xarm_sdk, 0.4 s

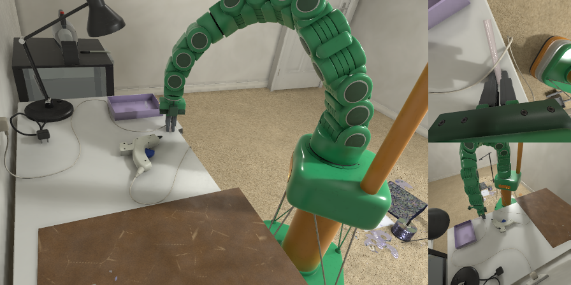R 651 3 772, 0 0 -100, -86 -51 -1, 10. Camera 265 943 1388, 18 -82 -54, -94 -30 15
arm.set_servo_cartesian([651.4, 3.2, 772.1, -179.7, 0.0, -59.1])
arm.set_gripper_position(89)

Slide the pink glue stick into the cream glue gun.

arm.set_servo_cartesian([646.6, 10.1, 774.8, -179.7, -0.1, -59.1])
arm.set_gripper_position(0)
